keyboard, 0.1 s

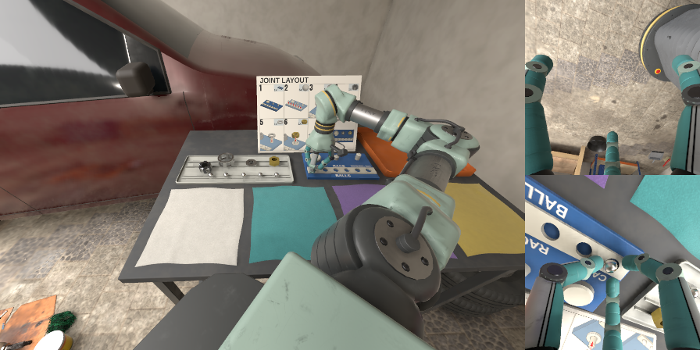R 192 453 549, 0 100 0, -100 0 -4, 27, tips 0 -21 147, 19 11 147, -18 11 147. L -488 318 -198, 0 100 0, 62 0 79, 142, tips 0 82 147, 71 -41 147, -71 -41 147. Base. Head -52 42. Camera 488, 0 67 74, 100 0 0

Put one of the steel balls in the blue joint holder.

R> r6 z2
